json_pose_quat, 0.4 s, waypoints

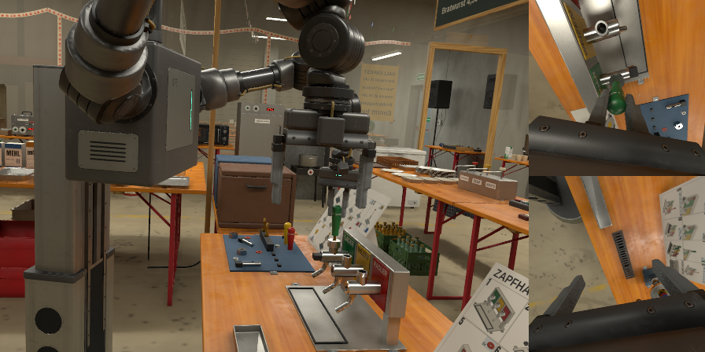R 436 -361 1170, 0 0 -100, 99 17 0, 110. L 514 241 1019, 0 0 -100, -97 25 0, 25. Base. Camera 409 -989 1287, -8 99 -15, 99 9 7
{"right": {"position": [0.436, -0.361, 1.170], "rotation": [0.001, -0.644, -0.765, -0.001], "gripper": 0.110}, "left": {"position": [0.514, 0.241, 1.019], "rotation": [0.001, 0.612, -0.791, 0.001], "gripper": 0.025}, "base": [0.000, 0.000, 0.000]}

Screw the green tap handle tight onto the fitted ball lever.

{"right": {"position": [0.437, -0.360, 1.170]}, "left": {"position": [0.514, 0.243, 1.017], "rotation": [-0.003, 0.592, -0.806, 0.000], "gripper": 0.040}}
